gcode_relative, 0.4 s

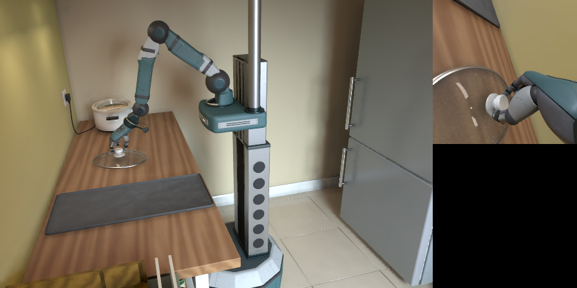R 552 -56 56, 12 -34 -93, 94 33 0, 22, tips 15 22 125, 15 74 126, 7 44 74. Base. Camera 437 1579 711, -20 -90 -38, -97 24 -4

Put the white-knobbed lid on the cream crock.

G91 G1 X0.7 Y0.0 Z0.5 A5.1 B1.5 C-6.3 S5.3
M100 (thumb) 0.7 9.8 -2.8
M100 (index) 2.0 -15.2 -3.9
M100 (middle) 0.0 0.0 -3.1
